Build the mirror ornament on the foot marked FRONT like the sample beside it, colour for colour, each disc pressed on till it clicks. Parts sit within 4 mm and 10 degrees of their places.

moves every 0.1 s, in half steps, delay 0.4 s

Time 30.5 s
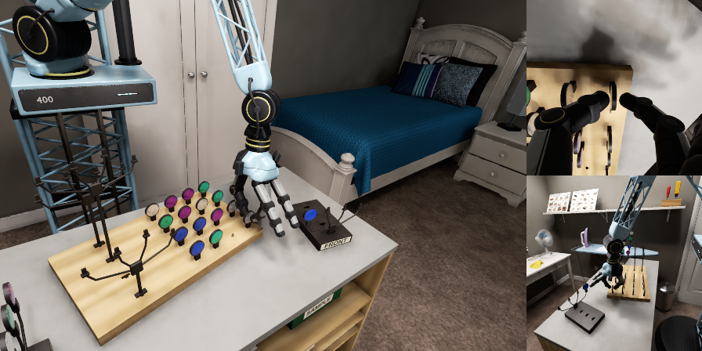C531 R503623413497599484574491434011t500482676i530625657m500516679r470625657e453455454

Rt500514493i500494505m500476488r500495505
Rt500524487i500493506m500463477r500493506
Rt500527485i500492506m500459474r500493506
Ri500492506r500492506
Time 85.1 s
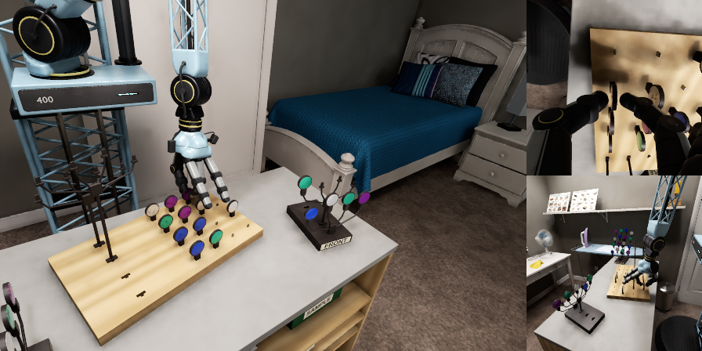C531 R458623434497599484575491434013t500480676i530624657m500517678r470623658e444443470

Rt500509496i500497503m500485493r500499500
Rt500520490i500494505m500470482r500496503
Rt500527485i500493506m500461474r500493506
Ri500492506r500494505
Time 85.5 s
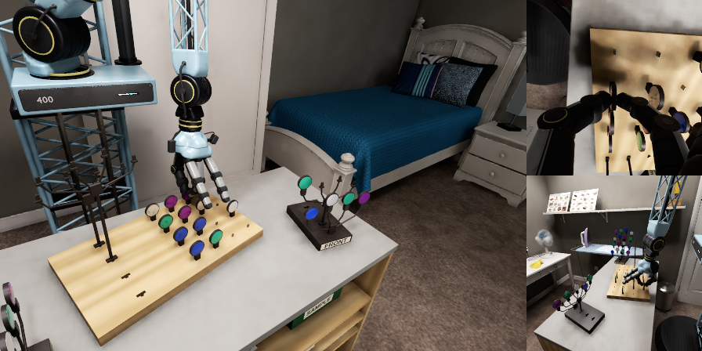C531 R458623434497599484575491434003t500485676i530624657m500511679r470623658e444442470

R498494499t500526486i500492506r500495504
R497484500i500492506r500495504
R504464501500502500500i500492505
R514440498500506500500i500492505r500497502
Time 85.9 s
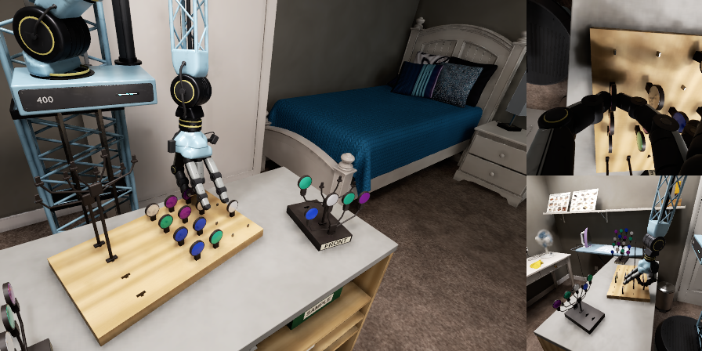C531 R458623434497599484575491434000t500487675i530618662m500509677r470615665e444443470

R535426494500510500500i500492505
R558424489502512501500i500492505
R581430486502514501500i500492504r500501499
R592440481500518500500
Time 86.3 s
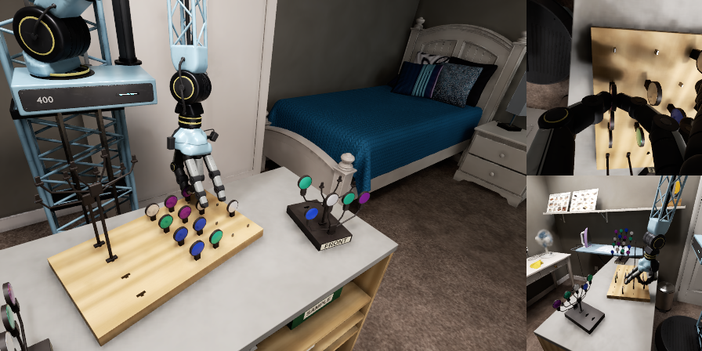C531 R458619434497599484574491434000t500487674i530610668m500509677r470609669e441440471

R596448482500520500500
R600454483500520500500i500497501
R602460481500518500500e531522516
R603464480498518499500e536528515
